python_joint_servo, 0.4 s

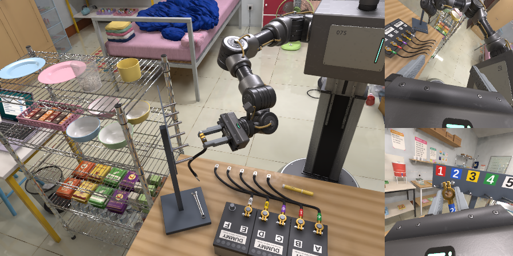R joints 96 24 -109 78 -44 -89 -53, 790 -328 443, 80 -58 14, -59 -72 36, 28. L joints 85 53 -33 138 -64 27 -40, 374 131 537, 10 -86 -50, -88 -31 36, 110. Torso joints 785. Camera 1322 -11 1001, -64 -43 -64, -48 87 -11
right.servo_j([1.671, 0.424, -1.903, 1.354, -0.763, -1.560, -0.918])
right.gripper.move(0.028)
left.servo_j([1.477, 0.922, -0.570, 2.407, -1.113, 0.466, -0.705])
left.gripper.move(0.110)
torso.move(0.785)

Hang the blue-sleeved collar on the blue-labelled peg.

right.servo_j([1.726, 0.394, -2.087, 1.239, -0.671, -1.414, -0.873])
right.gripper.move(0.000)
left.servo_j([1.477, 0.923, -0.569, 2.408, -1.112, 0.467, -0.704])
